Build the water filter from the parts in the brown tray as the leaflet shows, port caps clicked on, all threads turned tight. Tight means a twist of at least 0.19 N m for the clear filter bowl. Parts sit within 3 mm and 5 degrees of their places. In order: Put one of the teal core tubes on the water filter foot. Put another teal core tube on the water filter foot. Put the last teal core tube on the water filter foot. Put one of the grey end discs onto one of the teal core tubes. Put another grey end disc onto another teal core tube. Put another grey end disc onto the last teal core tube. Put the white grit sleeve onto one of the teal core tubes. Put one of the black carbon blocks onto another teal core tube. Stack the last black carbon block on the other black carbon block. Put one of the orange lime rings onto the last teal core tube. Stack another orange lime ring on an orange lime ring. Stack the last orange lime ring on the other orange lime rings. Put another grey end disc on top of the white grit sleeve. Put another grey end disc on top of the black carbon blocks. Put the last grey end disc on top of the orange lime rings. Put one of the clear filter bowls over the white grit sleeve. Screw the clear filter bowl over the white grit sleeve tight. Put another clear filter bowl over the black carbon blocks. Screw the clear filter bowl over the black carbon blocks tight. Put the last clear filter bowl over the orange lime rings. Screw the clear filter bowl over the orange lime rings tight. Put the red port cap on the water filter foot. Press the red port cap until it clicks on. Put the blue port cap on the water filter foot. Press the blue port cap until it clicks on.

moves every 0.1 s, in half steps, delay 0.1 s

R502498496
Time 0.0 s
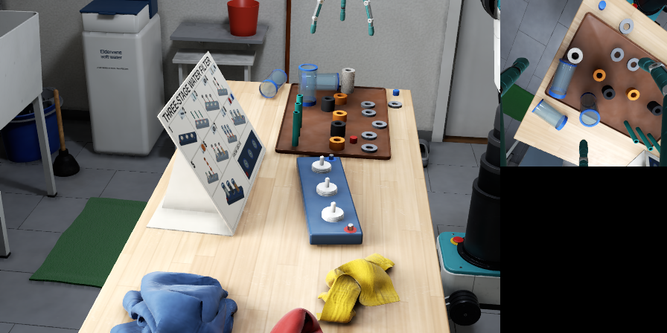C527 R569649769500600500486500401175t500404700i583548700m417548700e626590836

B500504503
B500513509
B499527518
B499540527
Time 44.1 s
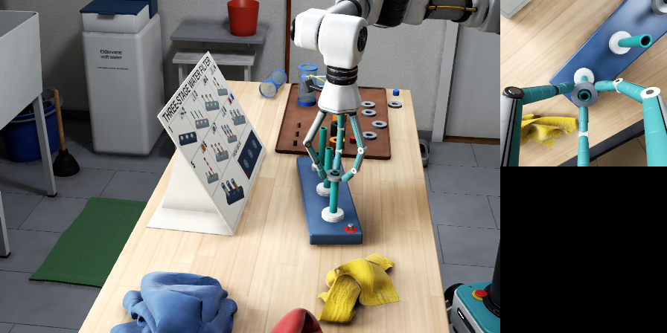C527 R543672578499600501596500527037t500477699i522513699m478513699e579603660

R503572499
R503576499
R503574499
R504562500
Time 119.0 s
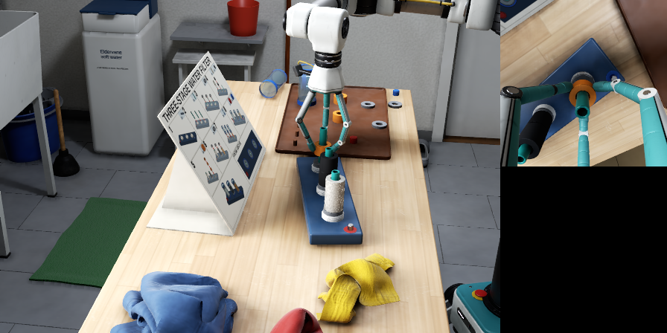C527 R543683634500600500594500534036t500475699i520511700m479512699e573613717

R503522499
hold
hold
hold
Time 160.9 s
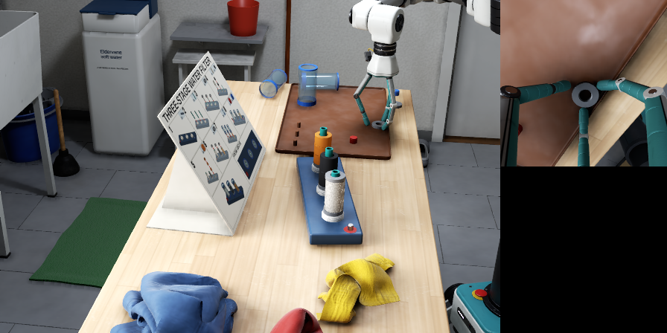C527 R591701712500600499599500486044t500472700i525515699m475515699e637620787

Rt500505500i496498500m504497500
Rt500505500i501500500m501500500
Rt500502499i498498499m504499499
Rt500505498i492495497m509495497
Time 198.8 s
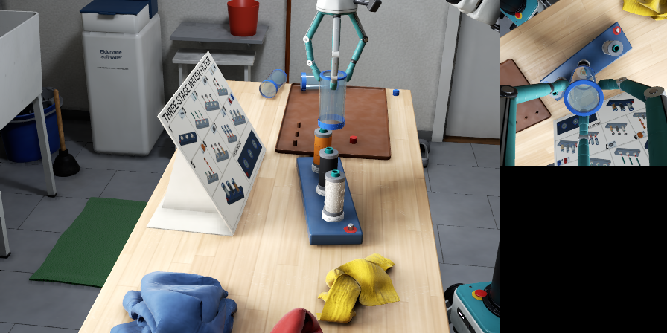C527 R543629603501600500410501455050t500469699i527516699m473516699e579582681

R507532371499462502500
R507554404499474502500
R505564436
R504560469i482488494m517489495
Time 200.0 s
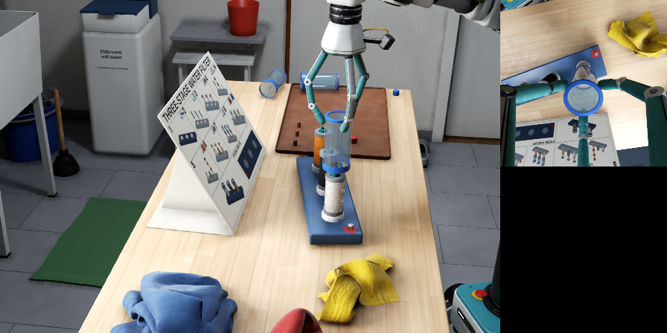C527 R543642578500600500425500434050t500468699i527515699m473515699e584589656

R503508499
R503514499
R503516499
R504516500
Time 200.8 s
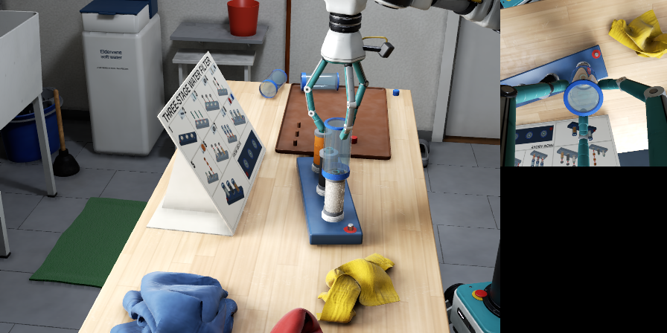C527 R543646578500600500425500434050t500468699i527515699m473515699e583591657

R503536499
R503546499
R503556499
R504562500
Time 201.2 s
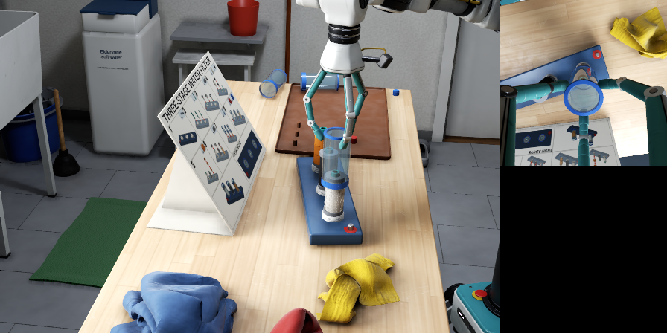C527 R543652578500600500425500434050t500468699i527515699m473516699e581594658

R504562500m517489495
R504556500
R503548499
R503538499500498500500
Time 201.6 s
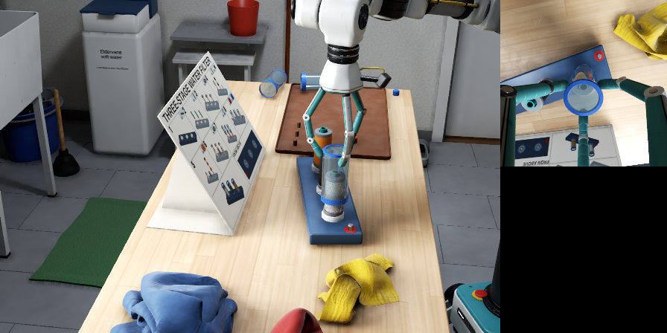C527 R543662579500600500425500434050t500468699i527515699m473515699e579599660

R503528499
R503522499
R503516499
R503514499
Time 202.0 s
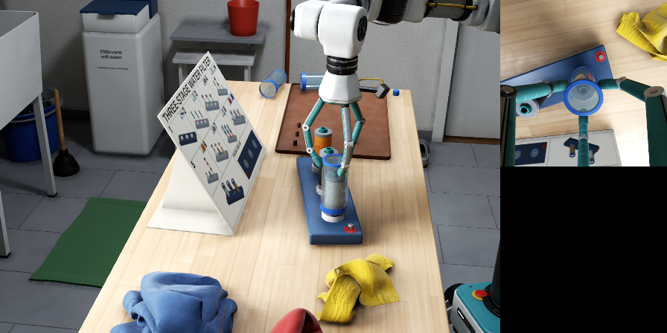C527 R543667579500600500425500434050t500468699i527515699m473515699e579601661

R503512499
hold
hold
hold
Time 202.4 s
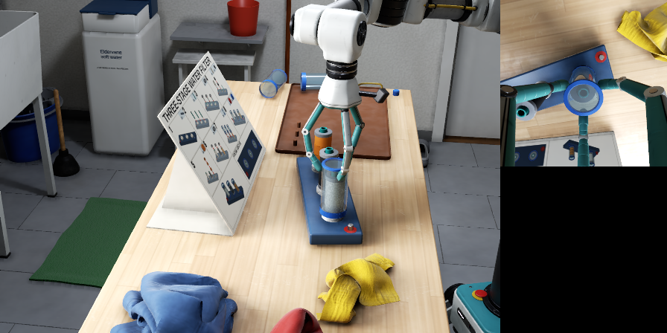C527 R543669578500600500425500434050t500468699i527515699m473515699e578603661

R504498500
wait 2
R503498499502546501500
R503498499502590501500
R503498499500628500500
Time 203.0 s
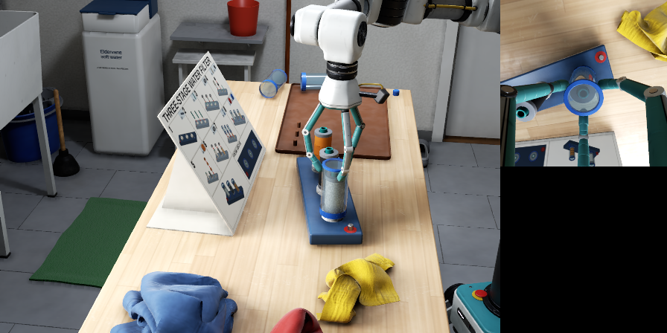C527 R543669578500600500423500436050t500468699i528515699m473516699e578603661

R504498502500644500500
R504498502500650500500e501494498
R504498502500652500500
R504498500500654500500i481490494m515488495
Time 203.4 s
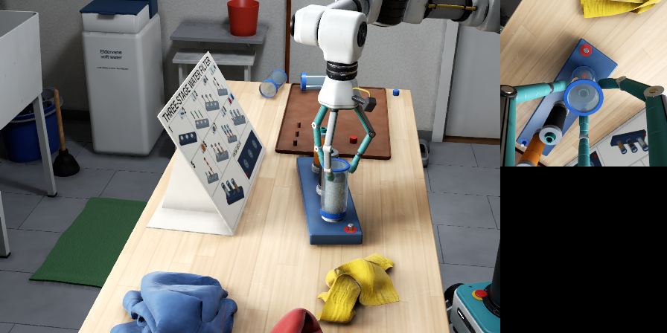C527 R543669579500600500400500501050t500468699i528515699m474516699e578602661

R504498500500654500500
R504498500500654500500
R504498500500654500500
R504498500500654500500
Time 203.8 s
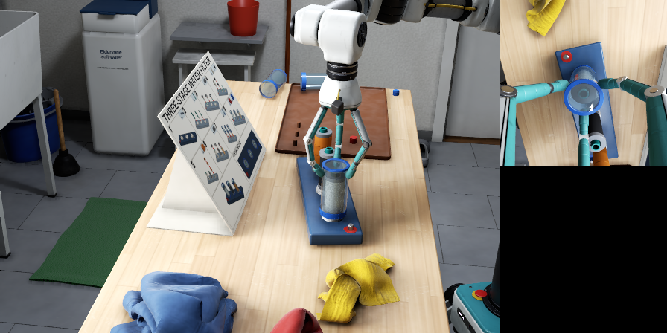C527 R543669579500600500432500573050t500468699i528515699m473516699e578601661

R504498500500654500500
R504498500500654500500
R504498500500654500500
R504498500500652500500
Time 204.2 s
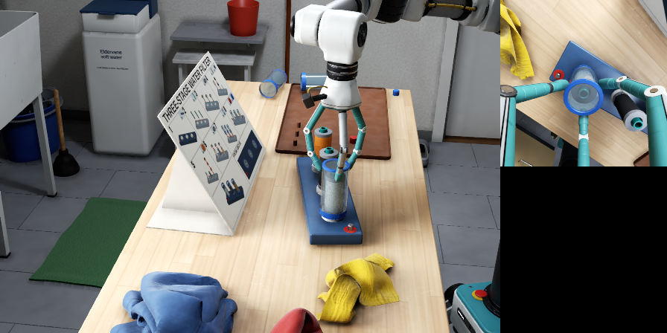C527 R543669579500600500506500600050t500468699i528515699m473515699e579600661

R504498500500652500500
R505498498500654500500
R505498498500654500500e504490491
R503498497500654500500
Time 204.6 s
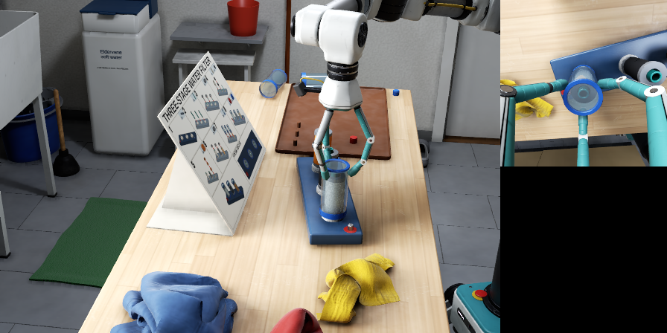C527 R543669579500600500569500572050t500467699i527515699m473515699e579599662

R503498497500654500500
R503498499500654500500
R503498499500654500500
R503498499500652500500
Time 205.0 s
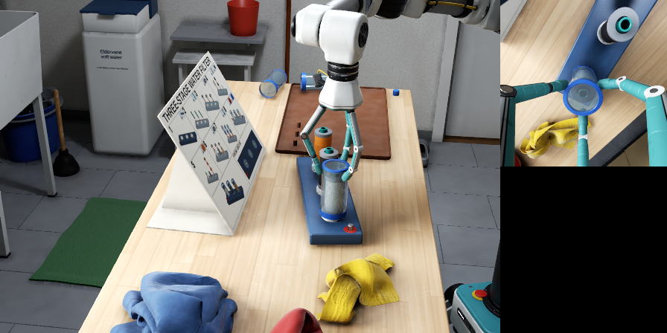C527 R544669578500600500599500489050t500468699i527515699m473515699e579597661

R503498499500652500500
R503498499501654498500
R503498499501654498500
R503498499500654500500
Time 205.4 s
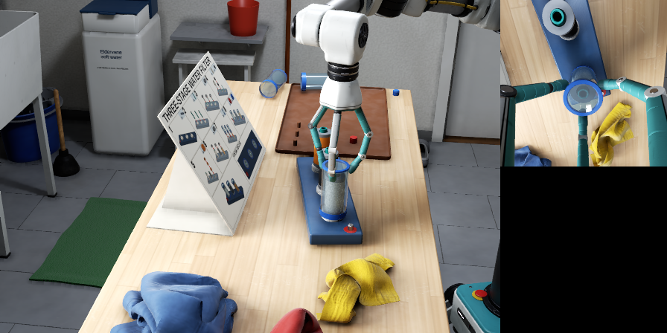C527 R543669578500600500569500428050t500468699i527515699m472515699e580596661

R503498499500646500500
R503498499500608500500
R503498499500566500500
Ri483489495m517490495
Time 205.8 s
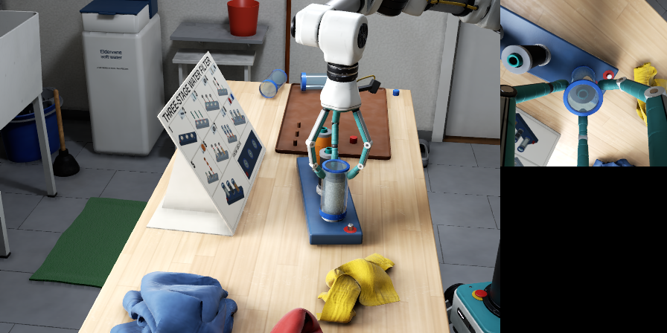C527 R543669578500600500490500401050t500468699i527515699m472515699e580595660

hold
hold
hold
R503498499500498500500t500510498i487492497m513492497
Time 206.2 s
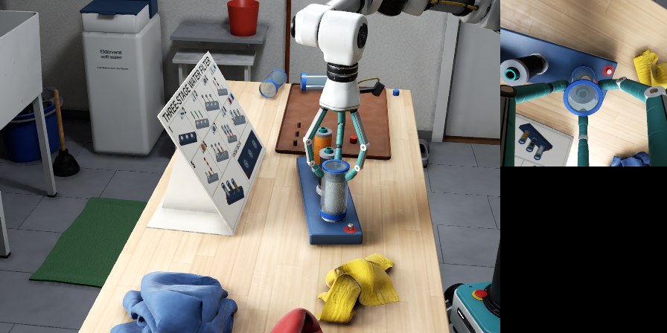C527 R543669578500600500477500403050t500468699i527515699m473515699e580595660

R503498499500496500500t500503499i496497499m504497499
R503498499500494500500t500499500i501500500m499500500
R503498499500486500500t500499500i501501500m499501500
R504498500500452500500t500499500i501501500m499501500
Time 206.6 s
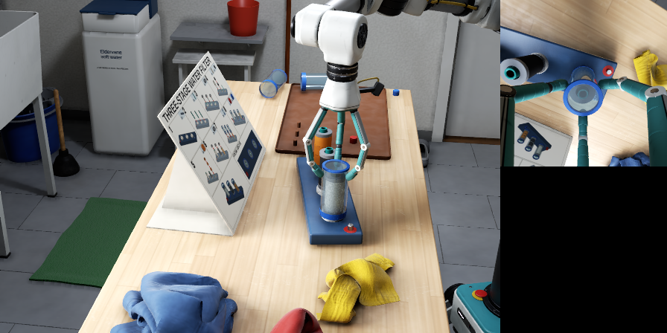C527 R543669578500600500479500402053t500466699i528516699m471515699e580595660

R504498502500412500500t500498500i502501500m498501500
R504498502500376500500t500496500i503501500m497502500
R502498501500356500500t500498500m498502500
R503498499500348500500i503501500m498502500
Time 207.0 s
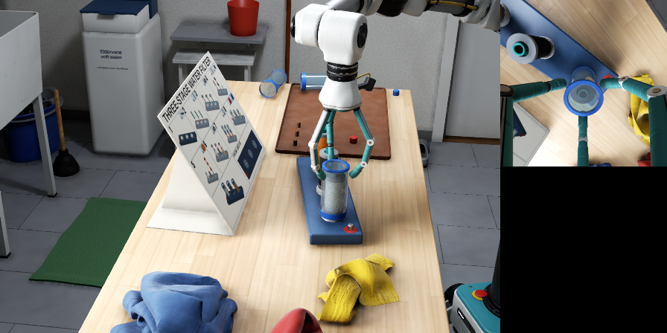C527 R543669579500600500523500403059t500463699i531518699m468517699e580596661

R503498499500344500500t500499500i502501500
R503498499499342502500
R503498499499342502500t500499501
R503498499499342502500
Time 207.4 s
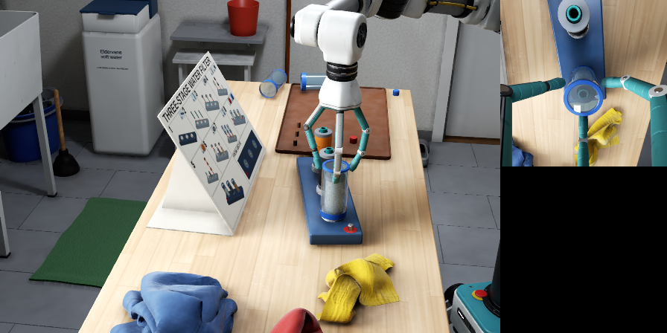C527 R543669579500600500587500451062t500462699i533518699m467518699e579598661

R503498499500342500500i501501500
R503498499502340501500
R503498499502340501500
R503498497500340500500m500501501
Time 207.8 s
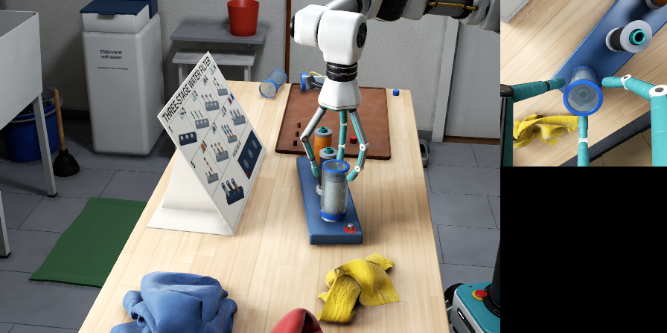C527 R543669579500600500595500532063t500462700i533519699m467518699e579599661

R503498497500342500500
R503498499500342500500
R504498500500342500500
R504498500500340500500
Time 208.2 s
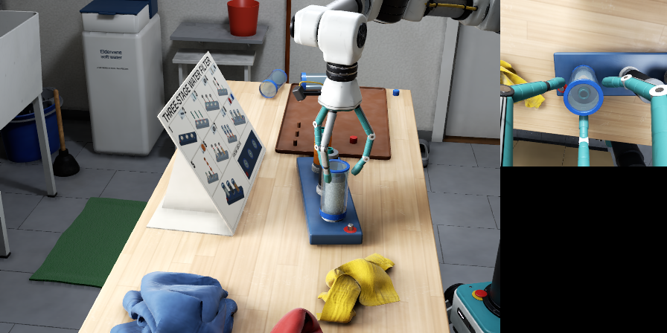C527 R543669578500600500540500592064t500462700i533519699m467519700e579600661

R503500499500340500500
R503498499500340500500
R503498499500342500500
R503498499500342500500
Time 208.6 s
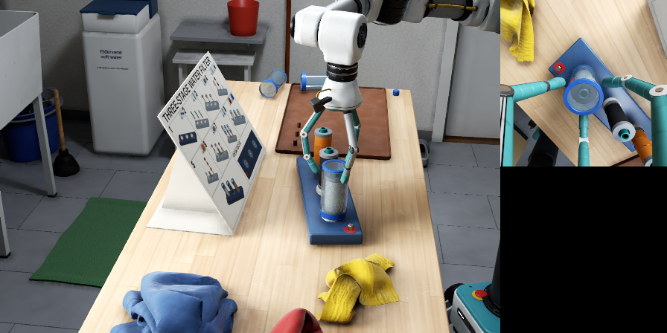C527 R543669579500600500458500591064t500462700i533519699m467519700e579601661

R503498499500350500500
R503498499500388500500
R503498499500432500500
hold
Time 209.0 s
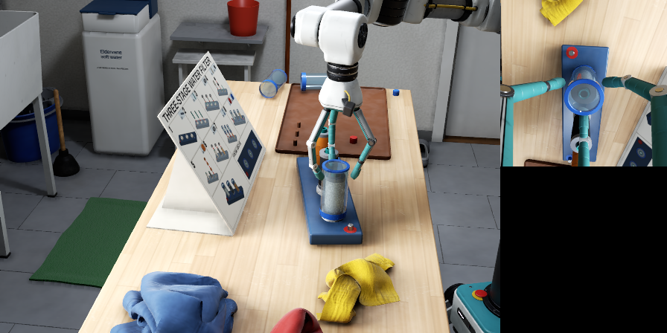C527 R543669579500600500408500540064t500462700i533519699m467519700e578602661

hold
hold
R503498499500500500500
Rt500503500i498499501m503498500
Rt500505500i496498501m505497500
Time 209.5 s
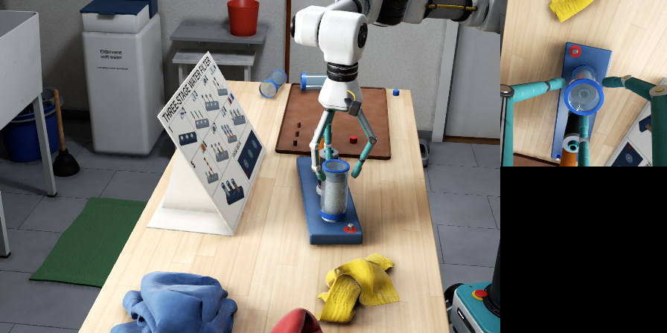C527 R543669579500600500405500532064t500462700i533519699m467519700e578602661

Rt500505500i496498500
Rt500505500i495497500m505497500
Rt500505500i495497500m505497500
Rt500501499i499499499m502499499
Rt500506498i492495497m508495497
Rt500512497i485492496m515491495
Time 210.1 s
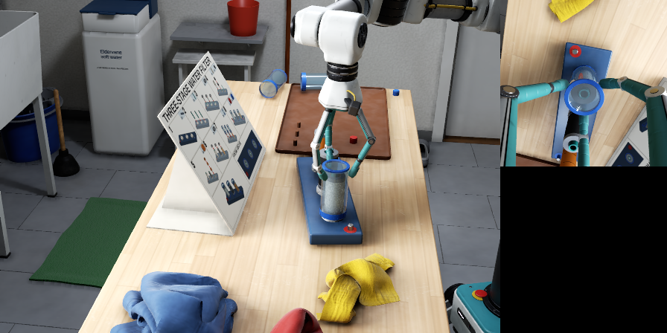C527 R543669579500600500405500532053t500467699i529517700m472516700e578602661

R503498499500508500500t500515496i482490495m518489494
R503498499500542500500m518489495
R503498499500584500500t500514497e503492495
R503498499500618500500
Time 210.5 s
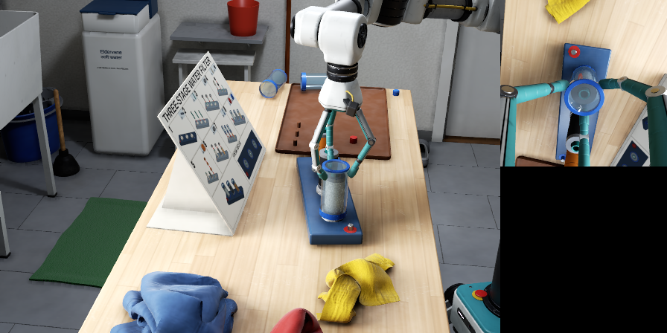C527 R543670579500600500407500537050t500469699i528516699m474516699e578602661

R503498499500636500500i482490495
R503498499500642500500
R503498499500644500500
R503498499500646500500
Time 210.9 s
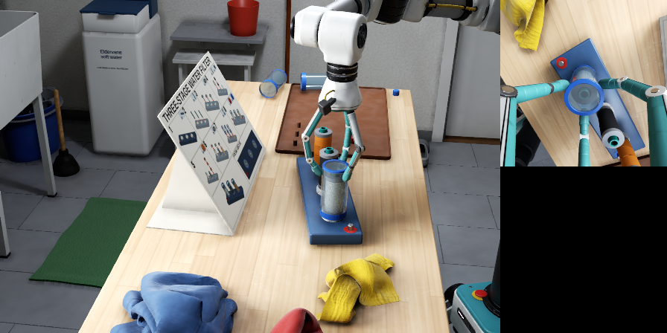C527 R544670578500600500457500590050t500469699i528516699m474516699e579601661

R503498499500646500500
R502498501500646500500
R502498501502646501500i482491495m516488495
R502498501502646501500
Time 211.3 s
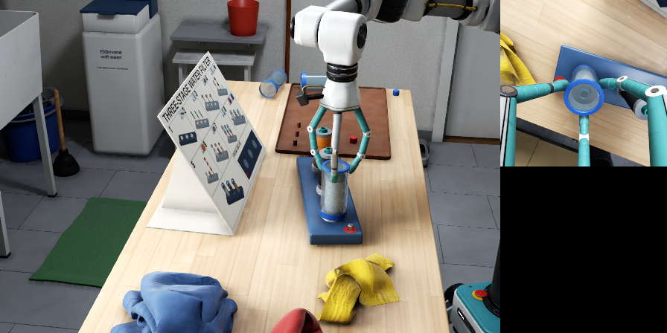C527 R543670578500600499531500595050t500469699i528515699m474516699e579600661

R503498499502646501500
R504498500500646500500
R504498502500646500500
R504498502500646500500
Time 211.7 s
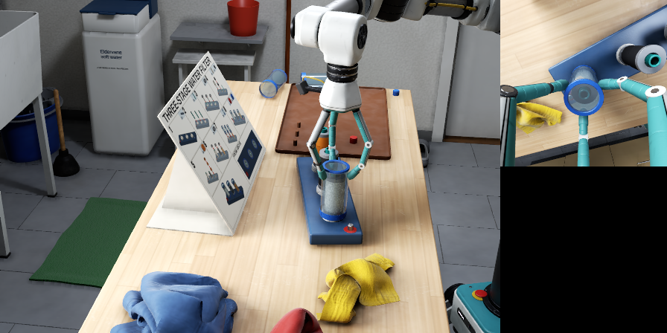C527 R543670578500600500589500546050t500468699i528516699m473515699e579599661

R504498502500646500500
R504498500500646500500
R504498500500646500500
R504498500500646500500
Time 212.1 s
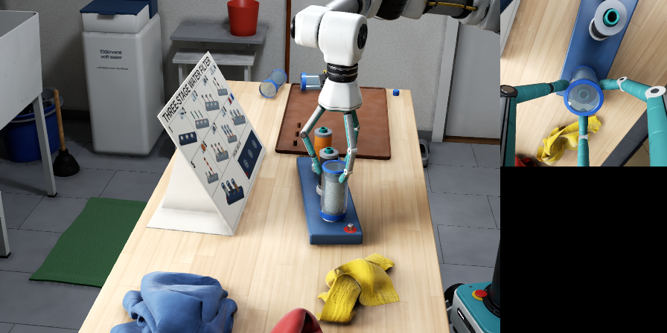C527 R543670578500600499596500472050t500469699i527516699m473515699e579598661

R504498500500646500500
R504498500500646500500
R504498500501646498500
R504498500501644498500
